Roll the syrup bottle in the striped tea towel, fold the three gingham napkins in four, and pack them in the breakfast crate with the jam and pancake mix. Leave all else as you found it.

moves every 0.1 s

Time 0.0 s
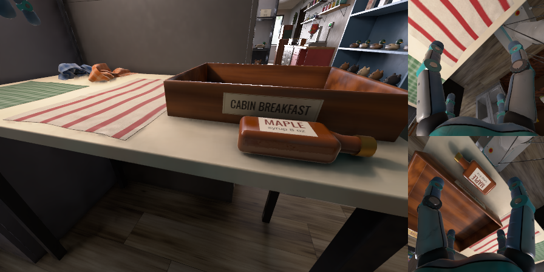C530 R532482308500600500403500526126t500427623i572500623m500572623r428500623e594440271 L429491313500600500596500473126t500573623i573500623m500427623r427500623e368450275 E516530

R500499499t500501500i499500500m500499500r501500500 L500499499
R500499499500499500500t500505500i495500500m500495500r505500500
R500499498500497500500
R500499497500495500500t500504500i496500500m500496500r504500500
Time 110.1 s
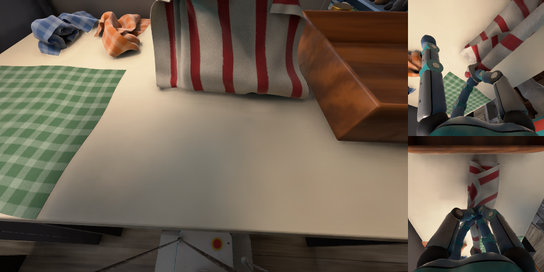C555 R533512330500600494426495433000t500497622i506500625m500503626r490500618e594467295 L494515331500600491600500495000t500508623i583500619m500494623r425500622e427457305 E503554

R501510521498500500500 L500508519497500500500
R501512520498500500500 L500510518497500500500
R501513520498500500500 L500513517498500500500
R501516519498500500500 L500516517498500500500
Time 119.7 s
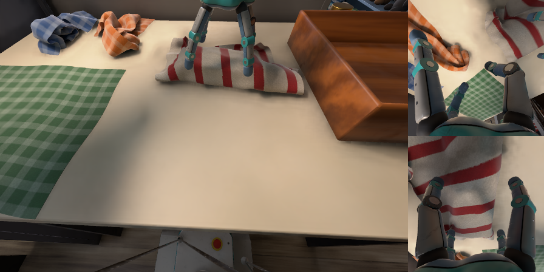C555 R512538328500600500416500445126t500427623i573500623m500573623r427500623e577481296 L466519348500600500600500495045t500529623i592500612m500471623r404500609e410457302 E503554

R500502500
R500504499
R500504499
R500504499
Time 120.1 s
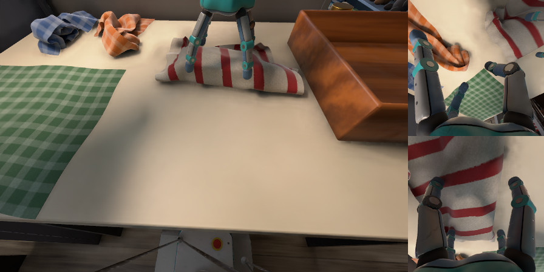C555 R512540328500600500416500445126t500427623i573500623m500573623r427500623e577482296 L466519348500600500600500495045t500529623i592500612m500471623r404500609e410457302 E503554

R500504499e499500500
R500504499
R500504499
R500505499
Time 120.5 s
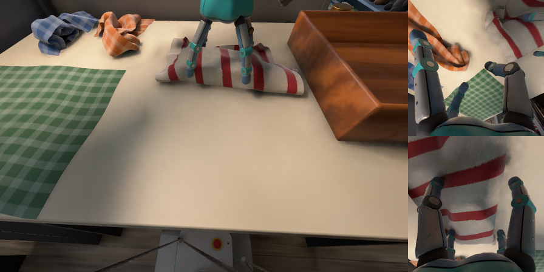C555 R512543328500600500416500445126t500427623i573500623m500573623r427500623e577482295 L466519348500600500600500495045t500529623i592500612m500471623r404500609e410457302 E503554

R500504499
R500504499
R500504499
R500504499
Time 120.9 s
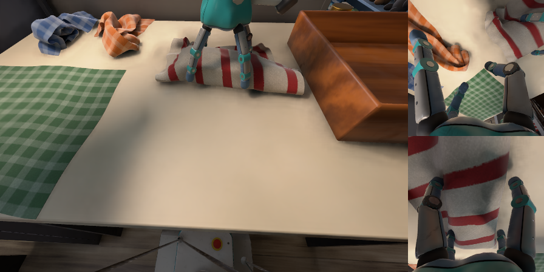C555 R512545328500600500416500445126t500427623i573500623m500573623r427500623e576484295 L466519348500600500600500495045t500529623i592500612m500471623r404500609e410457302 E503554

R500503499
R500501499
hold
hold
Rt500505500i494500500m500495500r505500500
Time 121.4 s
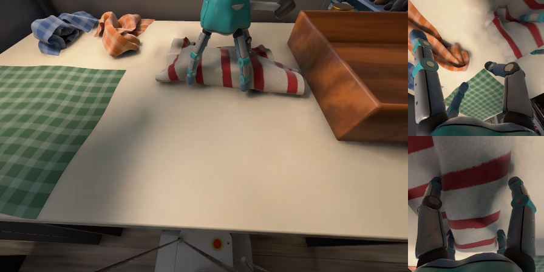C555 R512546328500600500416500445126t500427623i573500623m500573623r427500623e576484295 L466519348500600500600500495045t500529623i592500612m500471623r404500609e410457302 E503554

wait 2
Rt500504500i495500500m500496500r503500500
Ri495500500m500496500r504500500
Rt500503500i495500500m500496500
Rt500503500i495500500m500496500r504500500
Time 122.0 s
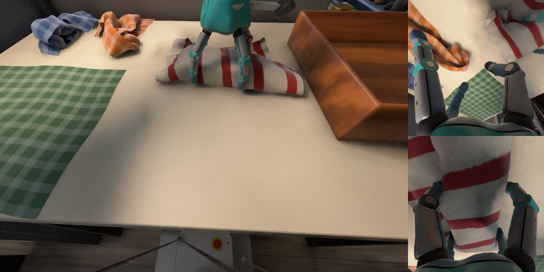C555 R512546328500600500416500445116t500435623i563500623m500564624r435500624e576484295 L466519348500600500600500495045t500529623i592500612m500471623r404500609e410457302 E503554

Rt500503500i495500500m500496500r504500500
Rt500503500i495500500m500496500
Rt500503500i495500500m500496500r503500500
Rt500503500i495500500m500496500r503500500
Rt500504500i495500500m500496500r503500500
Rt500504500i495500500m500496500r504500500
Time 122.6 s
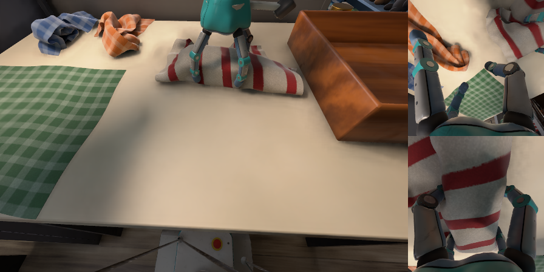C555 R512546328500600500416500445104t500440623i555500623m500557623r441500624e576484295 L466519348500600500600500495045t500529623i592500612m500471623r404500609e410457302 E503554

Rt500504500i495500500m500496500
Rt500504500i495500500m500496500r504500500
Rt500505500i494500500m500495500r504500500
Rt500505500
Rt500501500i499500500m500495500r504500500
Rr505500500
Rm500499500
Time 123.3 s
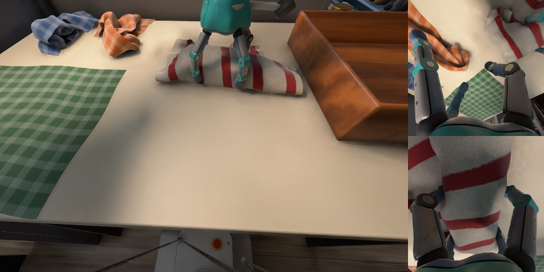C555 R512546328500600500416500445102t500441623i555500623m500556623r443500623e576484295 L466519348500600500600500495045t500529623i592500612m500471623r404500609e410457302 E503554

Rr505500500
Rr505500500
Rm500499500r505500500
Rt500511501i486500501m500486501r513500501
Rt500524499i468500496m500468497r531500497
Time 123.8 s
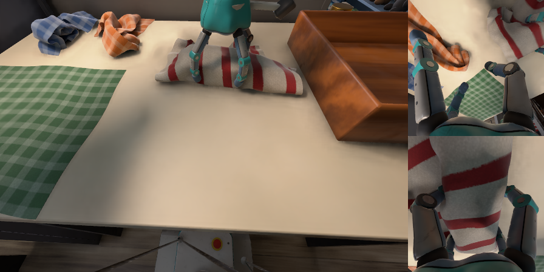C555 R512546328500600500416500445102t500442623i555500623m500557623r444500623e576484295 L466519348500600500600500495045t500529623i592500612m500471623r404500609e410457302 E503554

Rt500535496i453500489m500453490r546500490
Rt500535494i453500487m500452488r547500488
Ri453500487
Ri452500486r546500488
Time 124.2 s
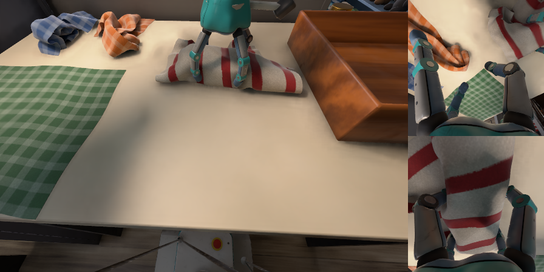C555 R512546328500600500416500445094t500447623i554500623m500554623r447500623e576484295 L466519348500600500600500495045t500529623i592500612m500471623r404500609e410457302 E503554

Rt500533494i451500486m500452487r546500488
hold
Rm500451486r547500487
hold
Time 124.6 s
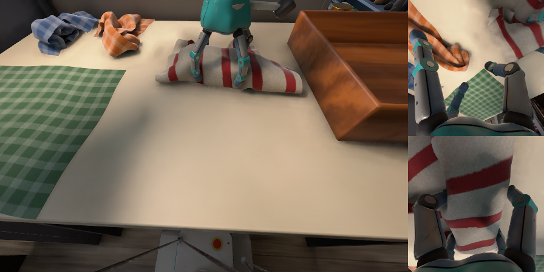C555 R512546328500600500416500446094t500448623i554500623m500555623r447500623e576484295 L466519348500600500600500495045t500529623i592500612m500471623r404500609e410457302 E503554

hold
Rt500533493
R500497500i450500485 L500497499
R500491500e500499498 L500491499e500493500
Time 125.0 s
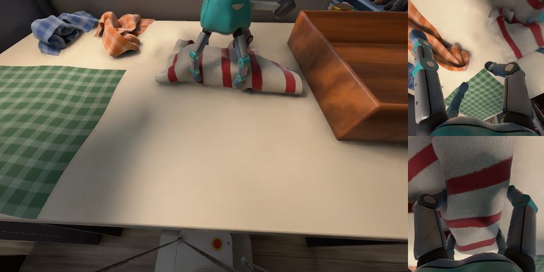C555 R512546328500600500416500446094t500447623i554500623m500555623r448500623e576484295 L466519348500600500600500495045t500529623i592500612m500471623r404500609e410457302 E503554

R500482500i450500485e500496496 L500483499e500487499
R500474499e499491496 L500475498e499484499
R499473498e499488496 L500475498e500484499
R499475499e499486497 L499477499e500483499
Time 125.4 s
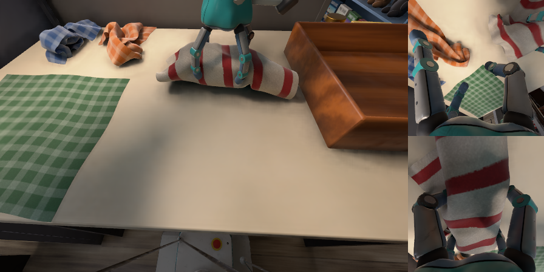C555 R512545328500600500416500446095t500448623i555500623m500556623r449500623e576488294 L466517349500600500600500495045t500529623i592500612m500471623r404500609e410457301 E503554

R500500499500500500500 L500500499e499501499
hold
hold
hold
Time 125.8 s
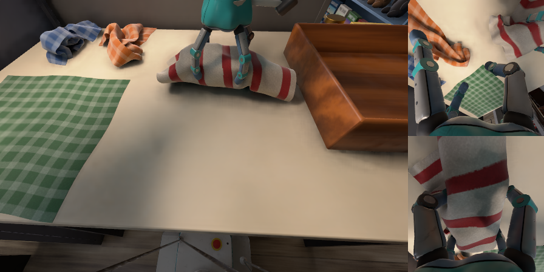C555 R512545328500600500416500446095t500447623i554500623m500556623r449500623e576488293 L466517348500600500600500495045t500529623i592500612m500471623r404500609e410457301 E503554

hold
hold
hold
hold
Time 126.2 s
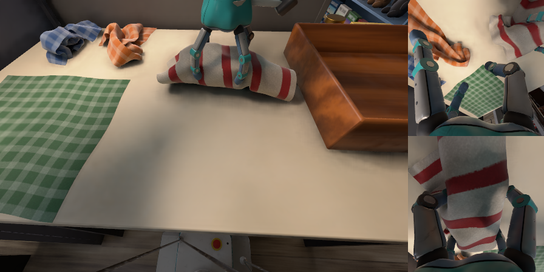C555 R512545328500600500416500446095t500447622i554500623m500556623r449500623e576488293 L466517348500600500600500495045t500529623i592500612m500471623r404500609e410457301 E503554

R500496499
hold
hold
Rt500529496i455500489m500455490r540500491
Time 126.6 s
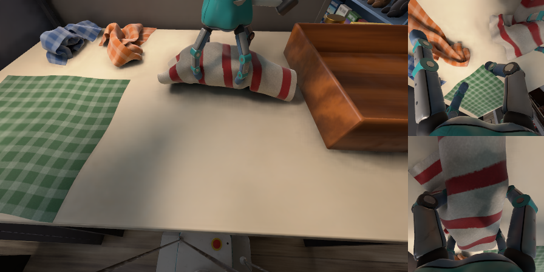C555 R512545328500600500416500446095t500447622i554500623m500556623r448500623e576488293 L466517349500600500600500495045t500529623i592500612m500471623r404500609e410457301 E503554

Rt500526497i459500492m500460493r536500493
Rt500524498i463500494m500463494r533500495
Rt500522498i465500494m500466495r531500495
Rt500521499i467500495m500467496r529500496
Rt500520499i468500496m500469497r528500497
Rt500519499i469500496r527500497
Rm500470497
Ri470500496m500471497r526500497
Rt500518499
hold
Ri471500497
Rm500472497r525500497
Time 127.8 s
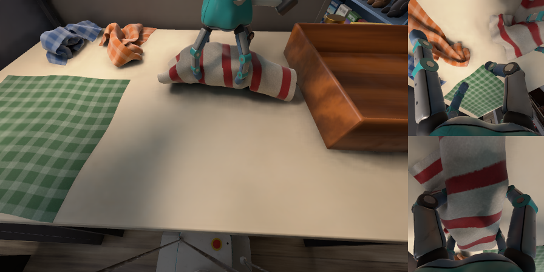C555 R512545328500600500416500446096t500446623i555500623m500556623r447500623e576488293 L466517349500600500600500495045t500529623i592500612m500471623r404500609e410457301 E503554

R500492499e499499498 L500493498e499497500
R500483499e498495497 L500484498e499491499
R499476499e498489496 L500477499e500485499
R500472498e498485497 L500475498e500482500
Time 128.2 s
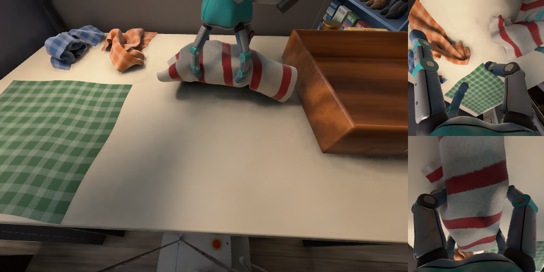C555 R512544328500600500416500446096t500446623i555500623m500556623r447500623e575491292 L466516348500600500600500495045t500529623i592500612m500471623r404500609e410458301 E503555

R500473499e498484497 L500476499e500482500
R500480499e498487497 L500482499e500485500
R500489499e498496496 L499490499
R500495499
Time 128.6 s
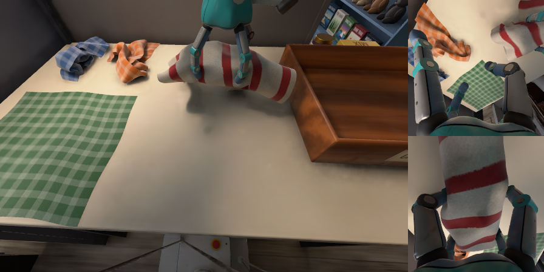C555 R512545328500600500416500446096t500446623i555500623m500556623r447500623e575494291 L466517349500600500600500495045t500529623i592500612m500471623r404500609e410459301 E503554

hold
hold
hold
L500498498
